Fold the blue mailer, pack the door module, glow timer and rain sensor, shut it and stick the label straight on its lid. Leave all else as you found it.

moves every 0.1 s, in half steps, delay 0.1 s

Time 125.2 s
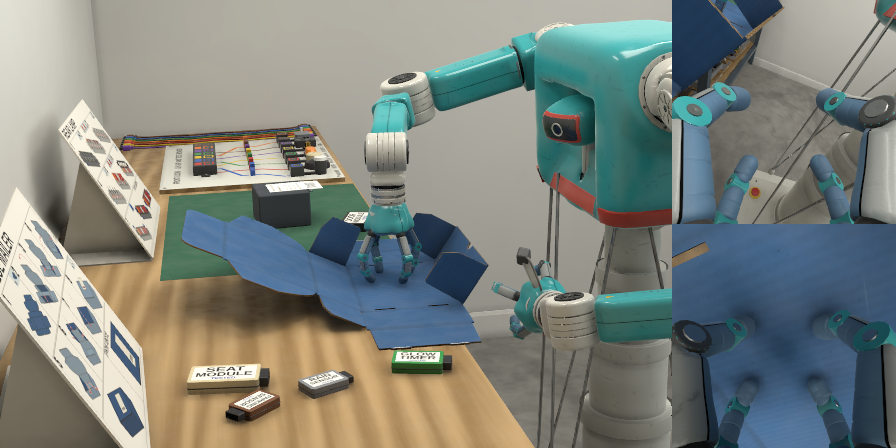C515 R517635687500600501550501413060t500463623i536500623m500537623r461500623e531571757 L571637647487512598537409516066t500539623i540500623m500460623r460500623e644610574

Ri501500501r495500503 L493496565503502495500
L481480550502498487500
L472468527501496477500
Rr496500502 L467458509504496469500
L465458498504496465500
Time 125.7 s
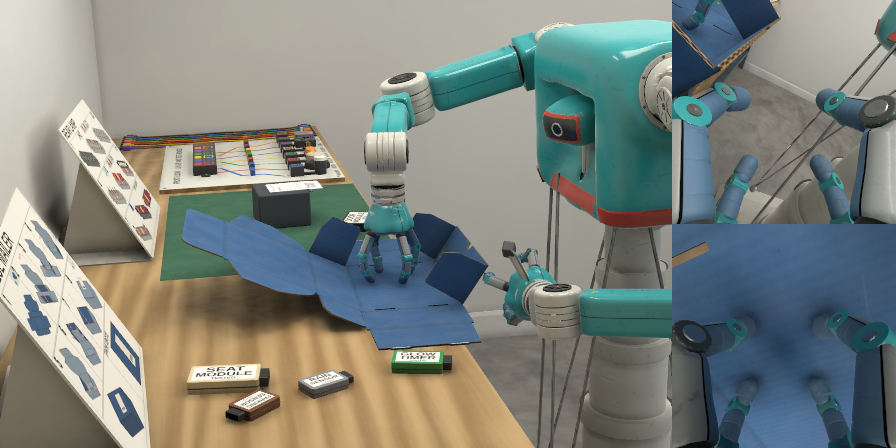C515 R517635687500600500550500413060t500463623i537500623m500537623r461500623e531571757 L567632658487511599526404514066t500539623i540500623m500460623r460500623e639613576

L468464498504496465500
Rr497500502 L485484497503498485500
L509508494499502512500
Ri500500499 L526520469496502524500
Rm500500499r498500502 L530522441497502522500
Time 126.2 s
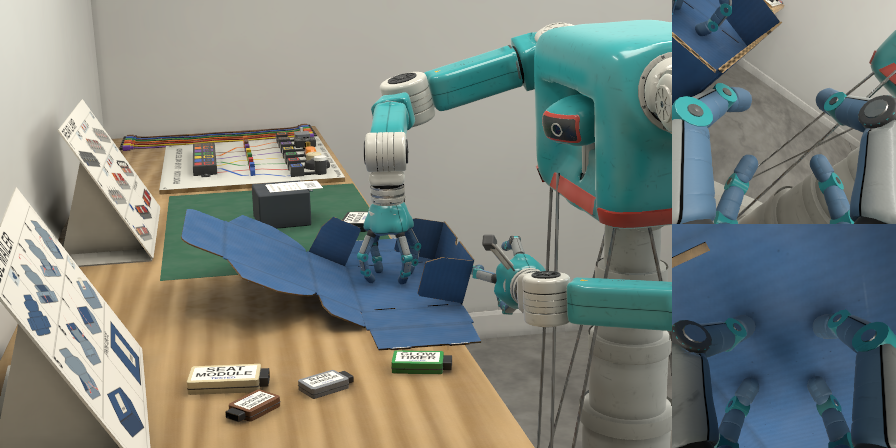C515 R517635687500600500550500413060t500463623i537500623m500537623r461500623e531571757 L565629656487511599517402513066t500539623i540500623m500460623r460500623e636611573

L528520422498502518500
Rr499500502 L524514425499502512500
Ri500500501 L513506451
Rm500500501 L505502482
Rr499500502
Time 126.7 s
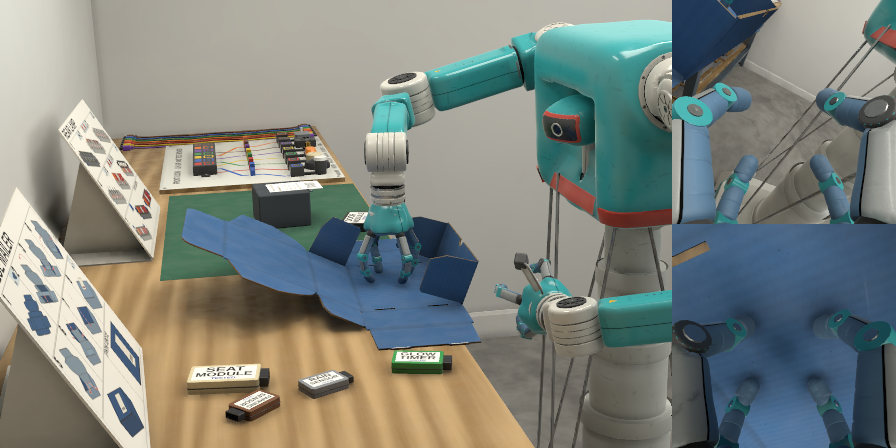C515 R517635687499600500550501413060t500463623i537500623m500537623r462500623e531571757 L570633641487510599526404513066t500539623i540500623m500460623r460500623e644607571

hold
Rr500500502 L495496497498500499500
L477482470497500486500
L455466438496498471500
Ri501500500r501500502 L435452413496496459500
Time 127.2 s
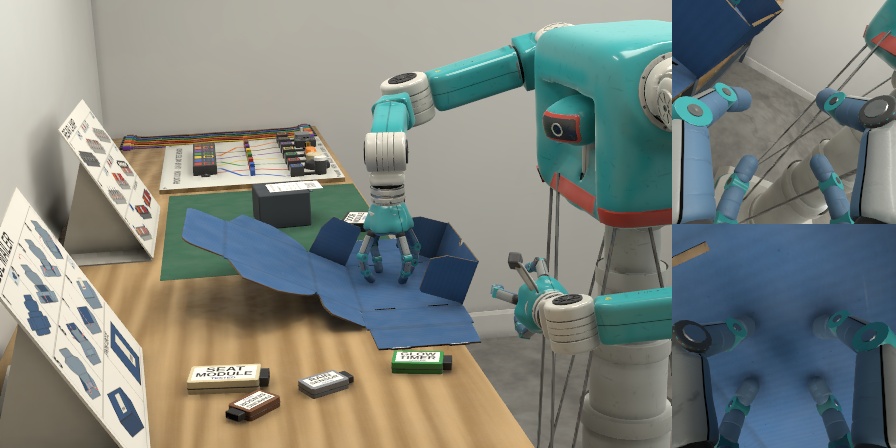C515 R517635687500600500550500413060t500463623i536500623m500537623r462500623e531571757 L567631637488512598519403514066t500539623i540500623m500460623r460500623e642606569

L426444402495494453500
L416448406495494451500
Rr501500502 L404456417493496452500
L388470437494498455500
L373482456491498456500
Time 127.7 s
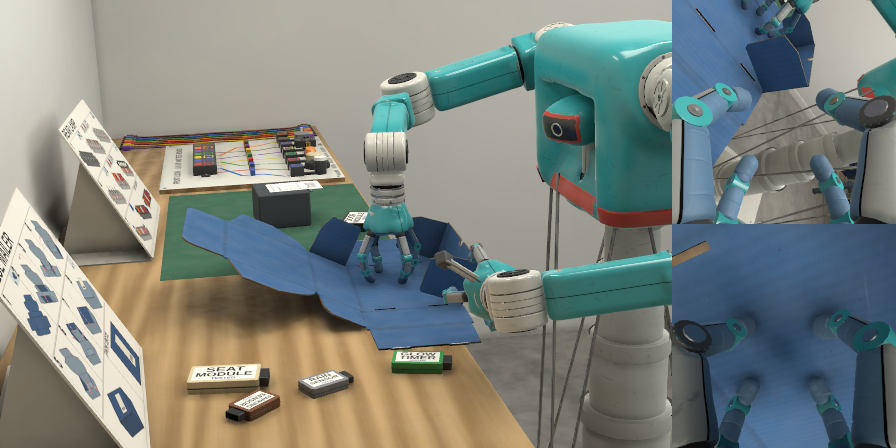C515 R517635687500600500550500413060t500463623i537500623m500537623r462500623e531571757 L541618611493523597472406520066t500539623i540500623m500460623r460500623e616591559

Rm500500499r502500501 L369496484492490447500
L374504509491482434500
L377512529491474424500
L381516541488468420500
Rm500500501 L399520543490470428500
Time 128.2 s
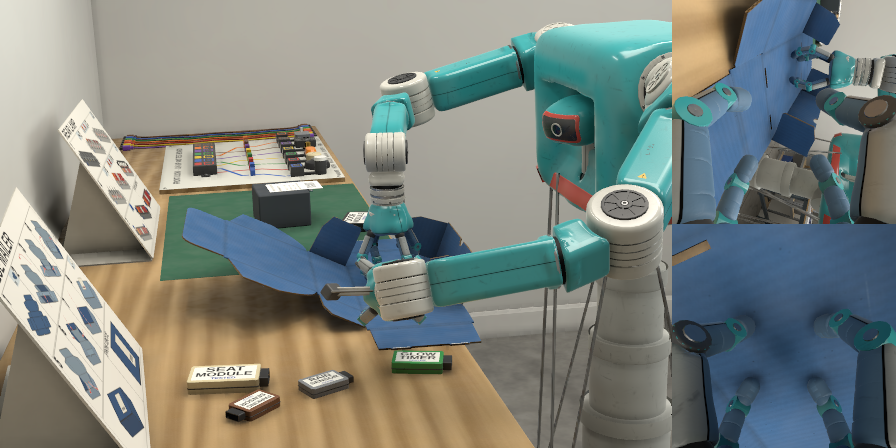C515 R517635687500600500550500413060t500463623i537500623m500536622r463500623e531571757 L511620613496533594425437519066t500539623i540500623m500460623r460500623e587588568

Rr502500502 L420524538492476444500
Ri499500501 L454528529495486468500
L481526521498494489500
L498518511
Ri499500500
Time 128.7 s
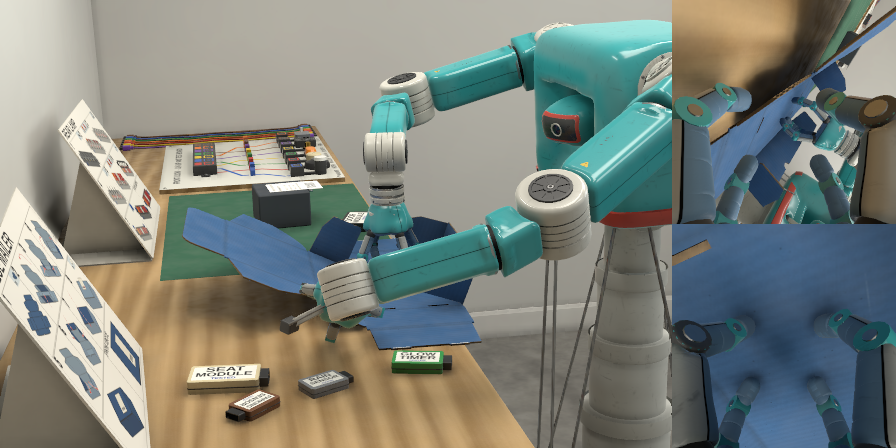C515 R517635687500600501550500413060t500463623i537500623m500537623r463500623e531571757 L496627621495540592406468509066t500539623i540500623m500460623r460500623e568586584

hold
L498498499
hold
Ri498500500
L501498503
Rm500501500 L499498516
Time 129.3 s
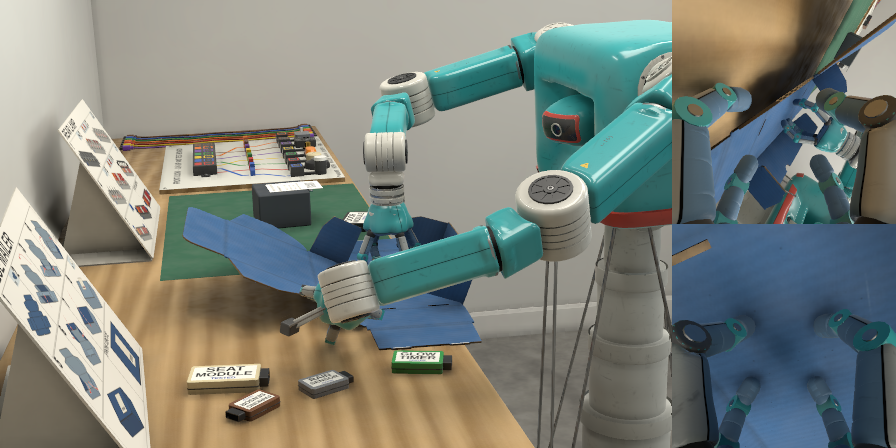C515 R517635687500600500550500413060t500463623i537500623m500537623r463500623e531571757 L496627622495540592406467509066t500539623i540500623m500460623r460500623e568586584

L498498532
L500494543
L504488544501498498500
L515472532503496499500
L525456519507494500500
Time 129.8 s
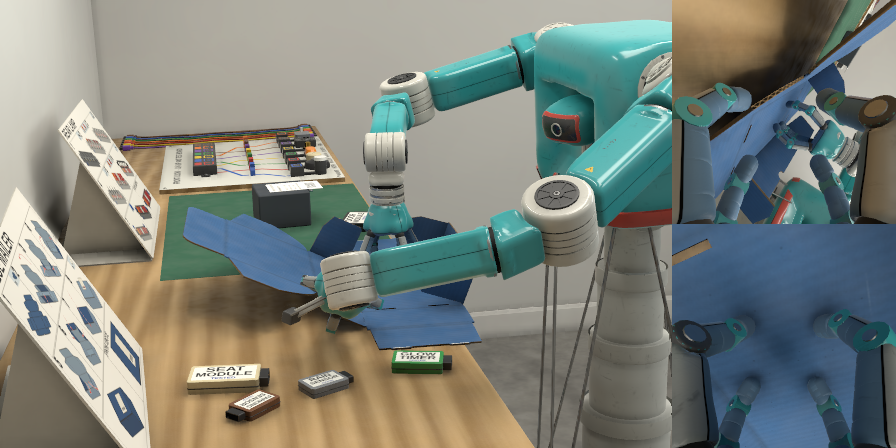C515 R517635687500600500550500413060t500463623i537500623m500537623r463500623e531571757 L497626631495540592406468508066t500539623i540500623m500460623r460500623e570588583

L529450517509492497500
Ri498500500 L525454524509492494500
L518462534506492492500i498500500
L514468541502492489500i497500500
L505478547498492489500
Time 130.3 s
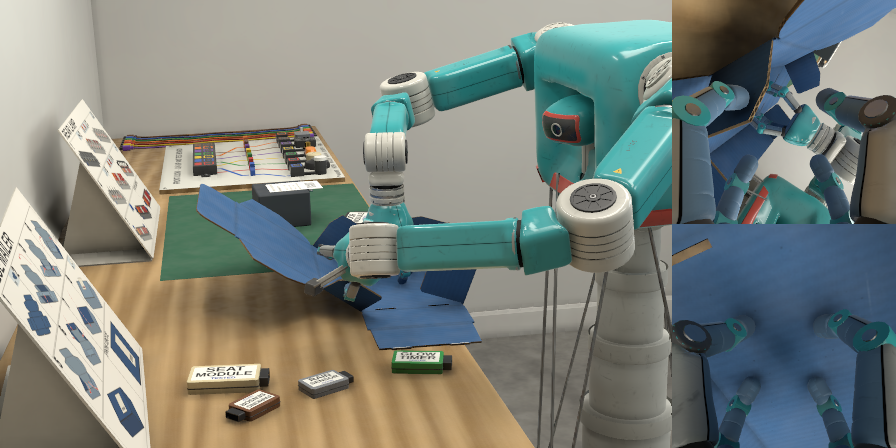C515 R517635687500600501550500413060t500463623i537500623m500537623r463500623e531571757 L503614638489535593404472499066t500539623i542500623m500460623r460500623e579587573

L499484552496490488500i497500500
L493494553493486488500i497500499
L490502554492482490500
L488512554490478493500
L485518555489476495500
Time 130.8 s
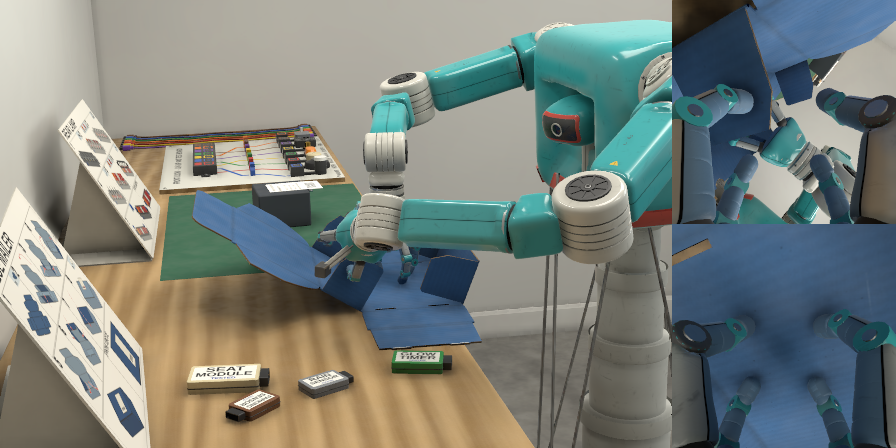C515 R517635687500600501550500413060t500463623i537500623m500537623r463500623e531571757 L502613651481541589402482488066t500539623i538500622m500460623r460500623e578584573

L483526547488480497500i501500501
L481530540488484497500
Rm500500499 L481534533488486497500i502500501
Rr501500501 L481534525489486498500i502500501e473484518
L488524514
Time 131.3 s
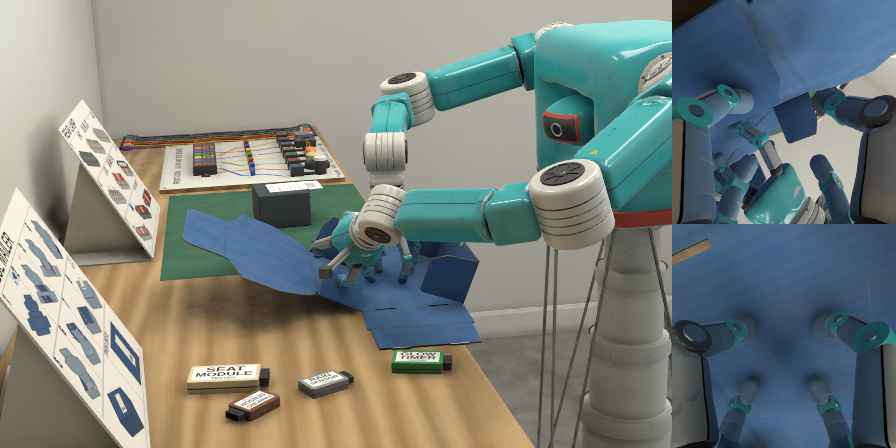C515 R517635687500600501550500413060t500463623i537500623m500537623r463500623e531571757 L497622663468552579405482473066t500539623i538500623m500460623r460500623e570579577

Rm500500501 L496506502i502500500
Ri498500500m500500501 L510482485504506501500i502500500
L520460470511516502500
Rr501500502 L524454449517522504500i503500500
L522458435518528505500
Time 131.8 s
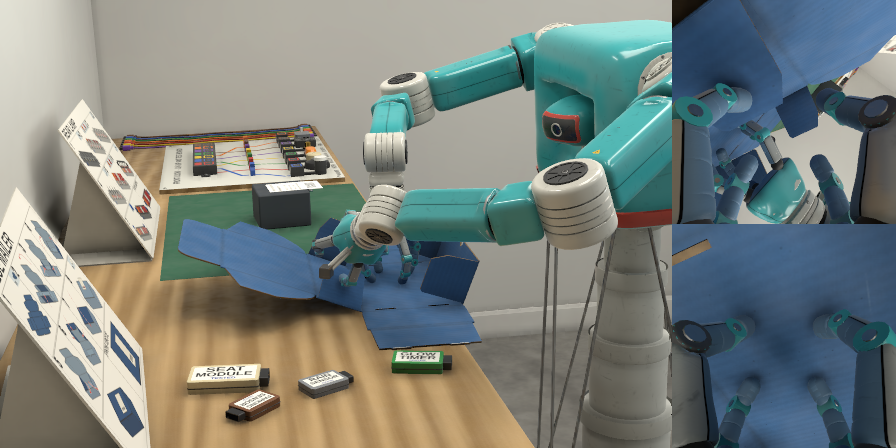C515 R517635687500600501550500413060t500463623i537500623m500537623r463500623e531571757 L499618659472548583404482478066t500539623i540500623m500460623r460500623e572580575

L516470426516530508500i501500500
L511480430514528512500i499500500
L506490456511518509500
hold
hold
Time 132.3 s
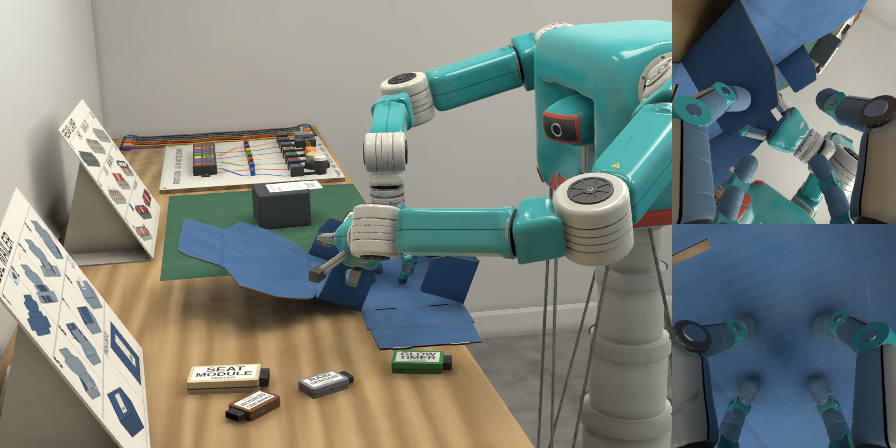C515 R517635687500600501550500413060t500463623i537500623m500537623r463500623e531571757 L503612644488536593403477496066t500539623i540500623m500460623r460500623e578585573

hold
hold
hold
L497500483t500503500i503500500m500497500r497500500
L492502466t500512500i511500500m500489500r489500500
